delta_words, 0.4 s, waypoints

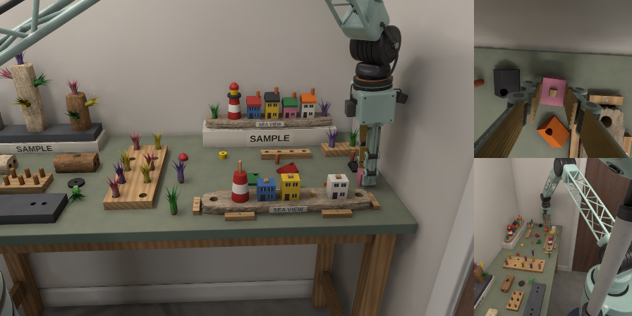R 345 511 889, 9 100 -1, -5 0 -100, 35. Base. Camera 544, 0 46 89, 100 1 0

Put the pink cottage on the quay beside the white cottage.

R left 4 up 29 near 2 ccw 4 close 35 B500500500
